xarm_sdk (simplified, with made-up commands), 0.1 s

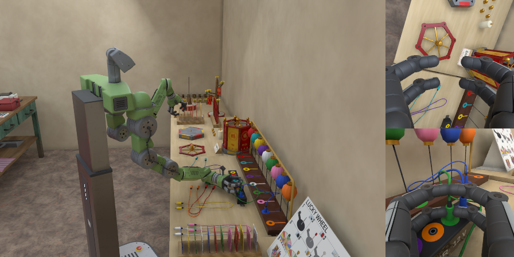R 565 -374 72, 29 -96 4, -96 -29 -1, 0, tips 19 -6 132, 18 5 132, -18 10 130, -18 -11 130. L 597 357 298, 49 16 -86, 87 -11 48, 28, tips 18 22 131, 18 -22 131, -18 -22 131, -18 22 131. Base. Camera -512 -1654 1019, 48 80 -34, 86 -52 0
right.set_servo_cartesian([565.3, -374.4, 72.1, -14.9, -87.9, 122.0])
right.set_gripper_position(0)
right.move_thumb(18.7, -5.8, 131.7)
right.move_index(18.4, 4.8, 132.4)
right.move_middle(-18.4, 10.5, 130.4)
right.move_ring(-18.4, -11.2, 130.3)
left.set_servo_cartesian([596.6, 356.7, 298.3, 150.8, -11.0, 88.9])
left.set_gripper_position(190)
left.move_thumb(18.4, 22.0, 130.6)
left.move_index(18.4, -22.1, 130.9)
left.move_middle(-18.4, -22.1, 130.9)
left.move_ring(-18.4, 22.1, 130.9)
base.move(0.0, 0.0, 0.0)

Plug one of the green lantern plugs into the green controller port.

right.set_servo_cartesian([565.4, -374.9, 72.4, -15.7, -88.0, 122.9])
right.move_thumb(18.3, 17.3, 109.1)
right.move_index(18.4, -29.8, 95.8)
right.move_middle(-18.4, -21.9, 100.6)
right.move_ring(-18.4, 21.3, 101.3)
left.set_servo_cartesian([596.7, 356.8, 298.0, 150.8, -11.0, 88.8])
left.set_gripper_position(192)
left.move_thumb(18.4, 22.1, 131.1)
left.move_index(18.4, -22.0, 131.0)
left.move_middle(-18.4, -22.0, 131.0)
left.move_ring(-18.4, 21.9, 131.2)
base.move(0.1, -0.1, 0.0)
